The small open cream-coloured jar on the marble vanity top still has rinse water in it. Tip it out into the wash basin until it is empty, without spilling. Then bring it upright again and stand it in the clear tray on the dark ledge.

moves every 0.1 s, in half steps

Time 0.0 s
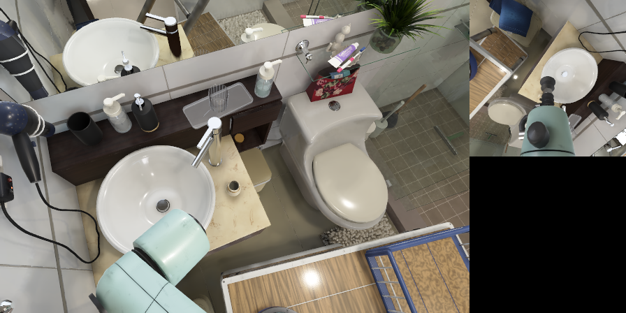C567 R465647253474595486407479530040e536547212

R502502504
R505506511498500502500
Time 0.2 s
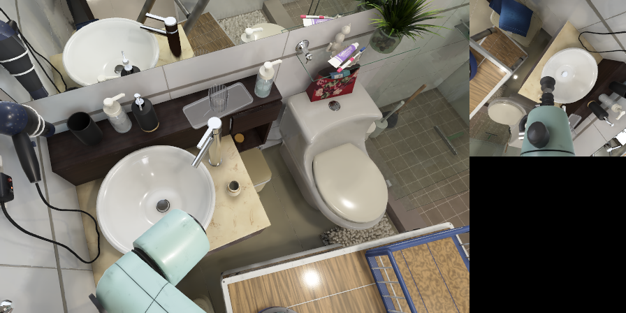C567 R465647254474595485407479529040e536547212

R510516519496500504500
R519532536493500507500
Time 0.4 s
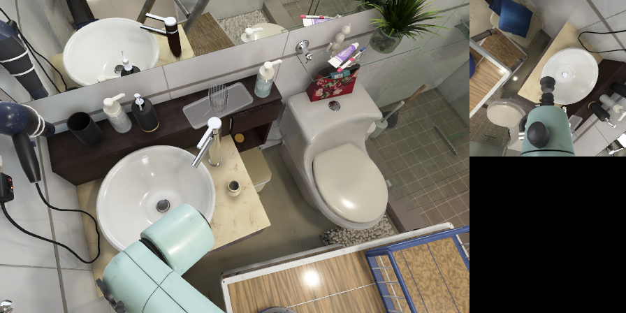C567 R466649256472595484407478530040e535547213

R531550555491502511500
R540562566490504515500
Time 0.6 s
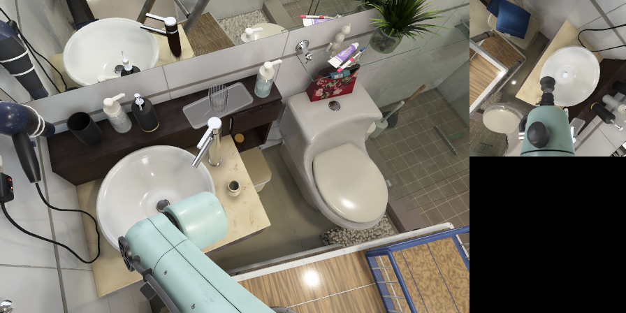C567 R470655262467592480409474532040e529547217

R545566569492506517500
R551568569496508516500
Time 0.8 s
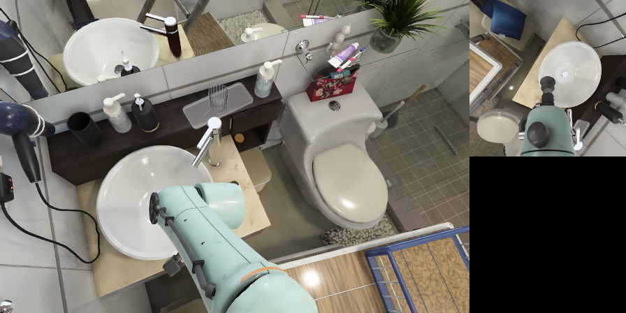C567 R475663270460589479412469535040e521548224

R553570570496508516500
R552570567496506516500
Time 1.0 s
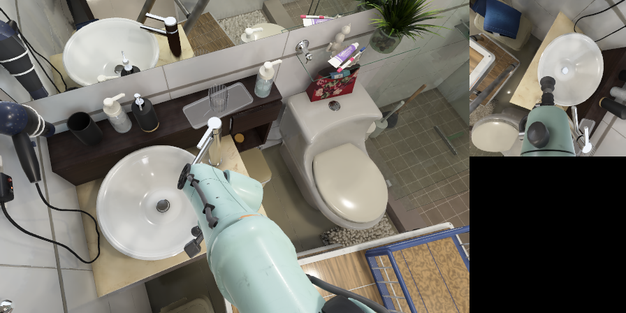C567 R481670277454587479415464538040e513551234

R552572565498506516500
R554574562500508518500
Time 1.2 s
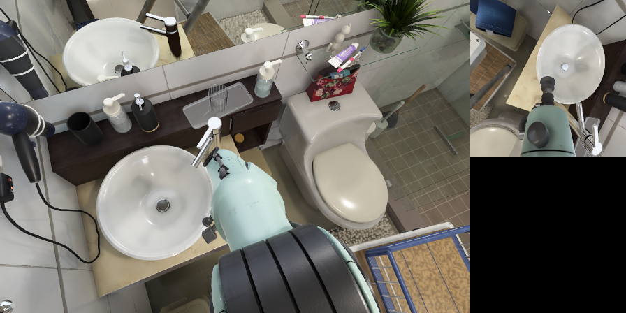C567 R486678284449583480418459541040e508555247

R554574562500508520500
R554574560500508522500
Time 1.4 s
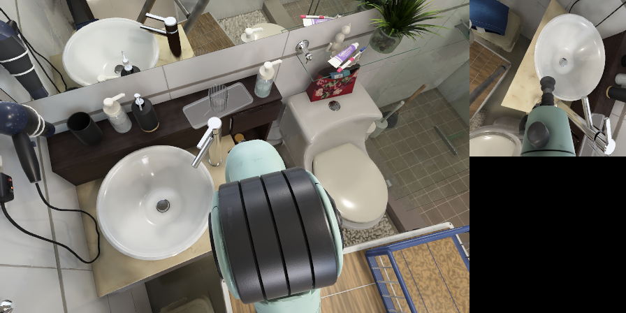C567 R492687290441579482423453543040e506562262

R553576557502508522500e532572622
R553578553502508522500
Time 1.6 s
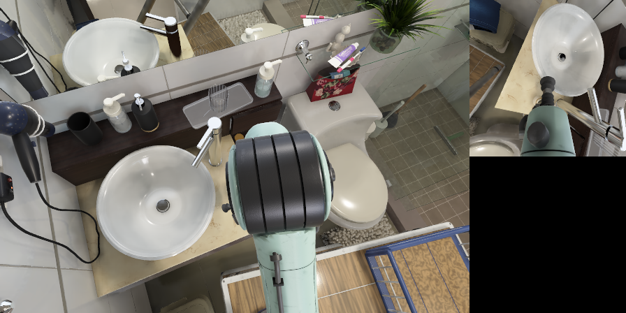C567 R498695296434574484429446545040e510571276

R555578552502510524500
R553580552504510524500
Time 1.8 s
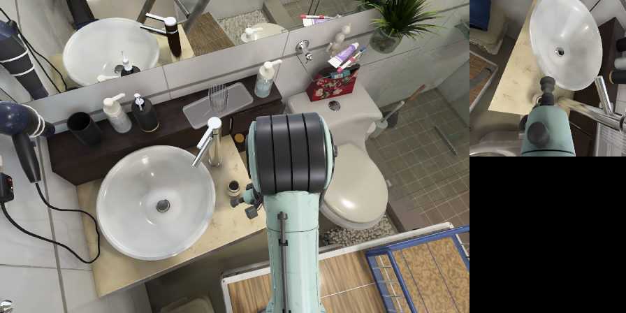C567 R504704302427567488436439548040e516581289

R551580551504510524500
R551582549504510524500
